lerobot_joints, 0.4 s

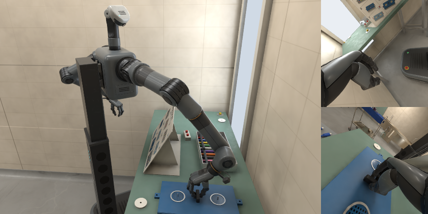R joints 33 87 -89 73 123 -73 -172, 218 -612 33, -1 0 -100, -85 53 1, 12, tips 17 32 124, 25 61 125, 6 61 125, -13 40 67. L joints -66 23 19 126 80 -58 -85, 113 377 30, 0 0 -100, -71 71 0, 19, tips 17 -29 123, 25 -65 124, 6 -64 124, -13 -40 67. Torso joints 829. Base. Camera -255 -1248 810, 38 83 -40, 91 -42 -1
{"right_j1.pos": 33.4, "right_j2.pos": 86.7, "right_j3.pos": -89.4, "right_j4.pos": 72.8, "right_j5.pos": 122.6, "right_j6.pos": -73.0, "right_j7.pos": -171.5, "right_grip.pos": 13, "right_thumb_x.pos": 16.8, "right_thumb_y.pos": 32.3, "right_thumb_z.pos": 123.5, "right_index_x.pos": 24.7, "right_index_y.pos": 60.8, "right_index_z.pos": 124.8, "right_middle_x.pos": 5.6, "right_middle_y.pos": 60.8, "right_middle_z.pos": 124.5, "right_ring_x.pos": -13.1, "right_ring_y.pos": 40.3, "right_ring_z.pos": 66.7, "left_j1.pos": -66.3, "left_j2.pos": 23.2, "left_j3.pos": 18.7, "left_j4.pos": 126.0, "left_j5.pos": 80.5, "left_j6.pos": -57.5, "left_j7.pos": -84.8, "left_grip.pos": 20, "left_thumb_x.pos": 16.5, "left_thumb_y.pos": -29.2, "left_thumb_z.pos": 122.9, "left_index_x.pos": 25.2, "left_index_y.pos": -64.9, "left_index_z.pos": 124.2, "left_middle_x.pos": 5.6, "left_middle_y.pos": -64.4, "left_middle_z.pos": 124.3, "left_ring_x.pos": -13.1, "left_ring_y.pos": -40.2, "left_ring_z.pos": 66.5, "t1.pos": 828.6, "forward.pos": 0.0, "left.pos": 0.0, "turn_left.pos": 0.0}

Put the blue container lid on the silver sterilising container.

{"right_j1.pos": 34.1, "right_j2.pos": 89.9, "right_j3.pos": -89.0, "right_j4.pos": 76.5, "right_j5.pos": 122.3, "right_j6.pos": -73.5, "right_j7.pos": -170.4, "right_grip.pos": 0, "right_thumb_x.pos": 22.7, "right_thumb_y.pos": 75.7, "right_thumb_z.pos": 99.4, "right_index_x.pos": 22.7, "right_index_y.pos": 39.4, "right_index_z.pos": 114.4, "right_middle_x.pos": 5.6, "right_middle_y.pos": 38.3, "right_middle_z.pos": 112.5, "right_ring_x.pos": -13.2, "right_ring_y.pos": 40.3, "right_ring_z.pos": 61.5, "left_j1.pos": -66.3, "left_j2.pos": 23.2, "left_j3.pos": 18.8, "left_j4.pos": 125.8, "left_j5.pos": 80.8, "left_j6.pos": -57.6, "left_j7.pos": -85.1, "left_grip.pos": 20, "left_thumb_x.pos": 17.2, "left_thumb_y.pos": -29.1, "left_thumb_z.pos": 122.9, "left_index_x.pos": 25.1, "left_index_y.pos": -64.9, "left_index_z.pos": 124.2, "left_middle_x.pos": 5.6, "left_middle_y.pos": -64.5, "left_middle_z.pos": 124.3, "left_ring_x.pos": -13.1, "left_ring_y.pos": -39.9, "left_ring_z.pos": 66.5, "t1.pos": 828.8, "forward.pos": 0.1, "left.pos": 0.0, "turn_left.pos": 0.0}
